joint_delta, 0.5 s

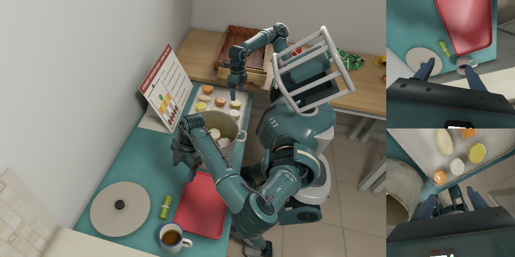R joints 144 64 -123 131 -53 90 78, 279 -234 192, -16 7 -99, -31 -95 -2, 75. L joints 142 58 -121 114 109 -97 103, 396 300 237, 10 15 -98, -81 58 1, 74. Torso joints 261. Base. Camera 252 782 985, 16 -67 -73, -97 -26 3

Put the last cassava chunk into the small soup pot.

R323627503548304462573500 L499500499501499501501500 B500500500
